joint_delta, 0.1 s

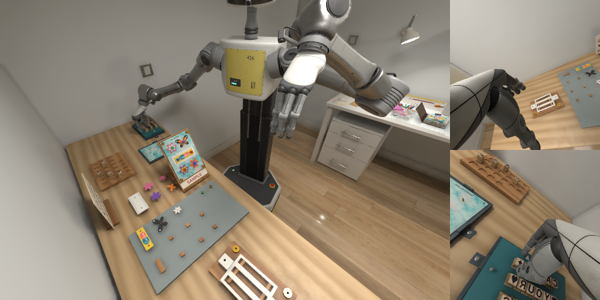R joints -22 50 15 118 40 -71 26, 390 -603 63, -12 3 -99, 94 -32 -12, 12, tips 15 31 133, 17 69 136, 7 49 68, -11 46 61. L joints 55 71 -15 121 73 -103 50, 592 356 474, 0 0 -100, -100 0 0, 104, tips 9 10 133, 25 -112 135, 7 -113 135, -11 -113 131. Torso joints 796. Base. Camera 1015 451 712, -65 -43 -63, -52 85 -4

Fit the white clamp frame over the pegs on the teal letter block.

R506510505525506473520499t500500501i499501500m500500506r500497507 L500500500499500500500500
